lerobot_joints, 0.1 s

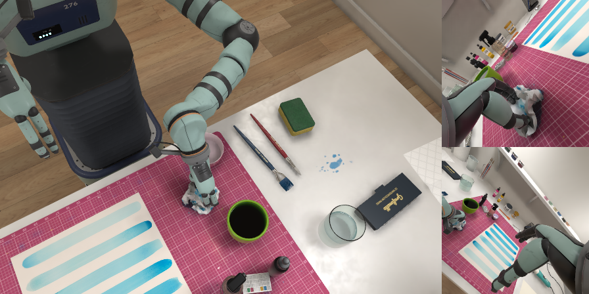R joints 134 66 -69 106 130 -117 109, 527 -114 1091, 0 0 -100, 100 0 0, 81, tips 13 -10 103, 18 89 104, 3 90 105. L joints 82 46 -57 95 70 -93 93, 653 108 767, 0 0 -100, -100 0 0, 35, tips 13 -15 105, 18 -63 105, 4 -62 105. Torso joints 102. Camera 899 -40 1579, -36 28 -89, 52 85 5
{"right_j1.pos": 134.4, "right_j2.pos": 66.3, "right_j3.pos": -68.7, "right_j4.pos": 106.0, "right_j5.pos": 129.6, "right_j6.pos": -117.3, "right_j7.pos": 109.3, "right_grip.pos": 100, "right_thumb_x.pos": 12.6, "right_thumb_y.pos": -10.3, "right_thumb_z.pos": 103.3, "right_index_x.pos": 17.8, "right_index_y.pos": 89.0, "right_index_z.pos": 104.3, "right_middle_x.pos": 3.4, "right_middle_y.pos": 89.6, "right_middle_z.pos": 105.3, "left_j1.pos": 82.3, "left_j2.pos": 46.3, "left_j3.pos": -57.5, "left_j4.pos": 95.0, "left_j5.pos": 70.1, "left_j6.pos": -93.4, "left_j7.pos": 92.8, "left_grip.pos": 43, "left_thumb_x.pos": 13.3, "left_thumb_y.pos": -15.2, "left_thumb_z.pos": 104.9, "left_index_x.pos": 17.7, "left_index_y.pos": -62.6, "left_index_z.pos": 105.2, "left_middle_x.pos": 3.6, "left_middle_y.pos": -62.2, "left_middle_z.pos": 105.1, "t1.pos": 101.7}

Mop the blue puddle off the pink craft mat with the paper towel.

{"right_j1.pos": 134.5, "right_j2.pos": 66.3, "right_j3.pos": -68.7, "right_j4.pos": 106.0, "right_j5.pos": 129.6, "right_j6.pos": -117.4, "right_j7.pos": 109.3, "right_grip.pos": 100, "right_thumb_x.pos": 12.6, "right_thumb_y.pos": -10.3, "right_thumb_z.pos": 103.3, "right_index_x.pos": 17.8, "right_index_y.pos": 89.0, "right_index_z.pos": 104.3, "right_middle_x.pos": 3.4, "right_middle_y.pos": 89.6, "right_middle_z.pos": 105.3, "left_j1.pos": 81.7, "left_j2.pos": 47.4, "left_j3.pos": -57.2, "left_j4.pos": 95.9, "left_j5.pos": 70.2, "left_j6.pos": -93.2, "left_j7.pos": 92.5, "left_grip.pos": 45, "left_thumb_x.pos": 12.0, "left_thumb_y.pos": -14.8, "left_thumb_z.pos": 104.2, "left_index_x.pos": 17.8, "left_index_y.pos": -62.6, "left_index_z.pos": 105.2, "left_middle_x.pos": 3.6, "left_middle_y.pos": -62.4, "left_middle_z.pos": 105.1, "t1.pos": 101.6}
